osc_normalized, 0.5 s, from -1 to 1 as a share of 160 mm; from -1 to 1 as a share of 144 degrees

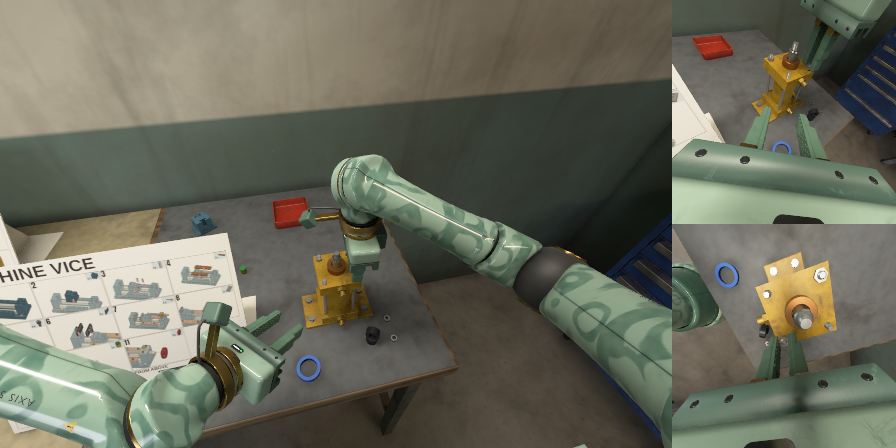R 449 -130 170, 0 0 -100, 100 -8 0, 12. L 366 15 174, 62 -62 -49, -70 -71 1, 36. Base. Head -13 44. Camera 127 -18 620, 71 -16 -69, -22 -98 0

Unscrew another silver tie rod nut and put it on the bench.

[-0.004, 0.000, 0.001, 0.000, 0.002, 0.055, 0.85, 0.000, 0.000, 0.000, 0.000, 0.000, 0.000, 0.34, 0.000, 0.000, 0.000, 0.000, 0.000]
